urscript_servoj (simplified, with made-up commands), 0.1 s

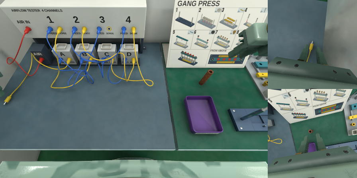R joints 129 75 -115 125 -124 89 -156, 466 -340 212, 35 0 -94, 0 -100 0, 26. L joints 101 71 -114 75 -119 107 -39, 403 555 61, -34 4 -94, 13 99 0, 26. Torso joints 289. Base. Head 0 59. Camera 154 0 508, 51 0 -86, 0 -100 0
right: servoj([2.2459, 1.3027, -2.0075, 2.1741, -2.1626, 1.5561, -2.7181])
right: rq_move(195)
left: servoj([1.7661, 1.2449, -1.9933, 1.3137, -2.0815, 1.8742, -0.6804])
left: rq_move(194)
set_torso([0.289])
set_base([0.000, 0.000, 0.0000])
set_head([0.0016, 1.0296])

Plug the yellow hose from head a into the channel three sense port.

left: servoj([1.7020, 1.2236, -1.9814, 1.2918, -2.0498, 1.8071, -0.6546])
